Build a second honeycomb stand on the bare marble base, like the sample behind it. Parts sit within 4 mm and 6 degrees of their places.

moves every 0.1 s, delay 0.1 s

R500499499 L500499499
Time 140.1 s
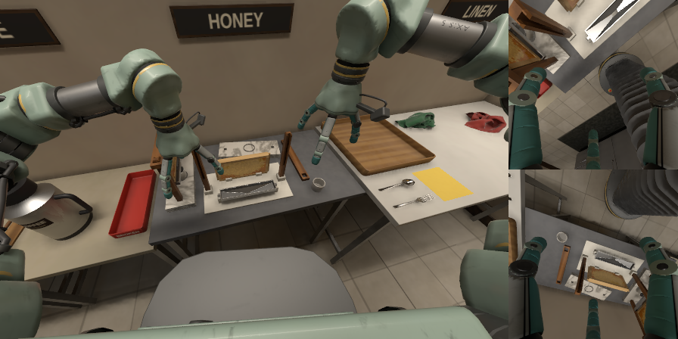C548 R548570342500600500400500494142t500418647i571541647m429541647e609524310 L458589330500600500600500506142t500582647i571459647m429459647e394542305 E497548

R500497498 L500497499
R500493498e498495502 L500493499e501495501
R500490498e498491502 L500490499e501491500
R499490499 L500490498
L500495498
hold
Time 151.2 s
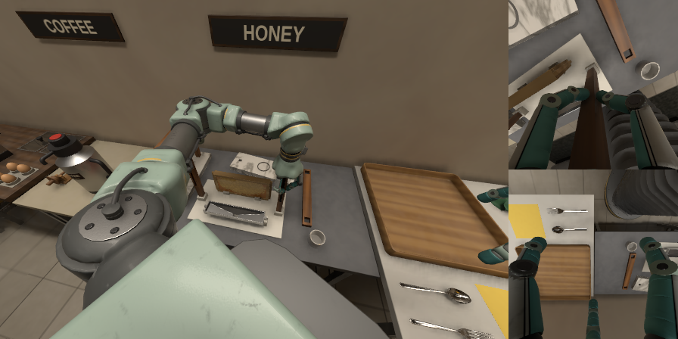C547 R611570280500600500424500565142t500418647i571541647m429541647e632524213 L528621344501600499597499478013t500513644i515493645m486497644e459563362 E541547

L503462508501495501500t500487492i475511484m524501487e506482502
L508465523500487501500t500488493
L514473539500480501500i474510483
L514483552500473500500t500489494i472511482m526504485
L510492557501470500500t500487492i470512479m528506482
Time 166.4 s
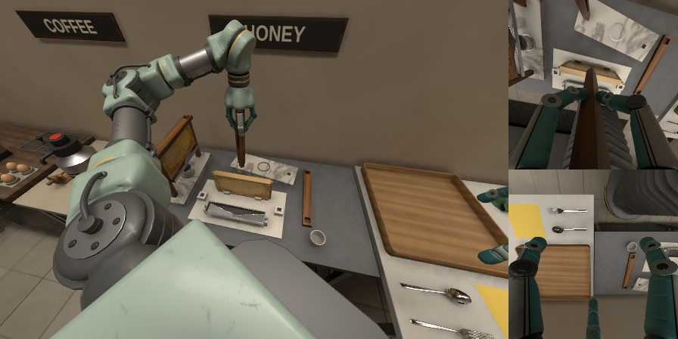C547 R612570280500600500424500565142t500418647i571541647m429541647e633524213 L494584378499600500588501548015t500512644i516493646m484492646e428545354 E541547

L565518518500531499500
L564524517500531499500
L562528517501530499500t500488493i467509478
L561530517501530500500
L561531517501529500500
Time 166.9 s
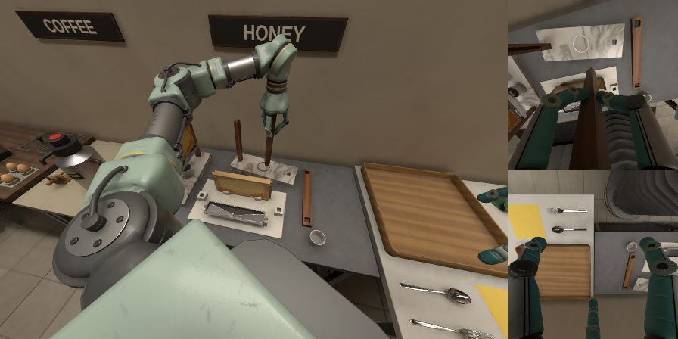C547 R611570279500600500424500565142t500418647i571541647m429541647e632524213 L518592385499600499600501510015t500512644i516493646m484492646e453545361 E541547

L560532517501529500500m533509479
L557534516501527499500t500489494i467509478
L546536513501523499500i467508478
L529535508501515499500
L513529504
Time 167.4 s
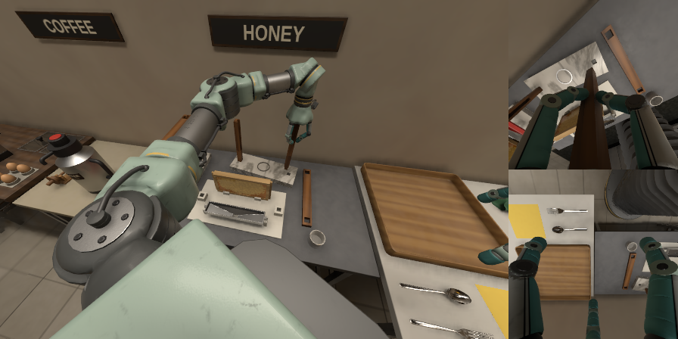C547 R611570279500600500424500565142t500418647i571541647m429541647e632524213 L544607393499600500594501467015t500513644i515493646m484492646e479550361 E541547

L503517501
Lt500490494
hold
Lt500490495i467508478m533508478
hold
Lt500491495
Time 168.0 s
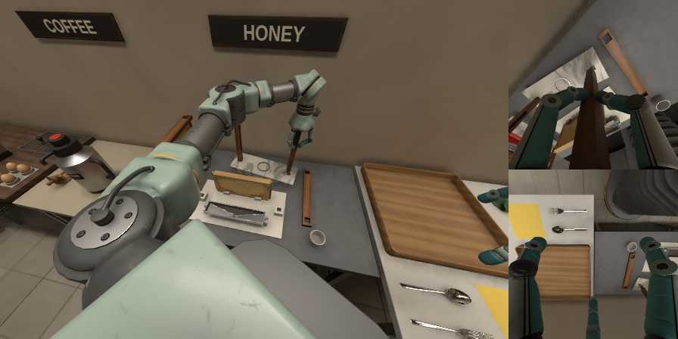C547 R611570279500600500424500565142t500418647i571541647m429541647e632524213 L546614394499600501593501464015t500513644i515492646m484492646e484554360 E541547

L499501499499500499500i466507478
L499503500498500497500m534508478
L499503501
L499501500
Lt500492496
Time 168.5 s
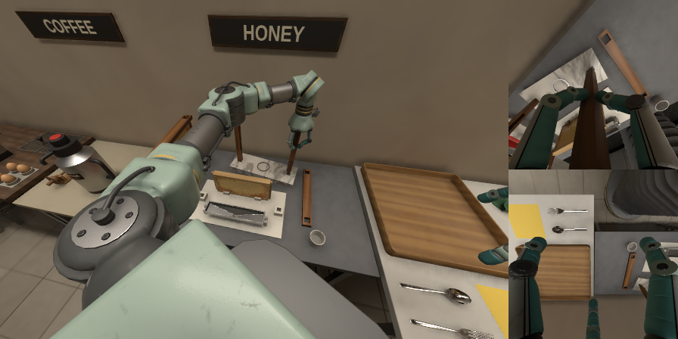C547 R611570279500600500424500565142t500418647i571541647m429541647e632524213 L546615394501600499593499464016t500513644i515492646m484492646e483555361 E541547

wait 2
L499499499
L499501499m534507478
L499503498
L500505498t500493496
L500505498
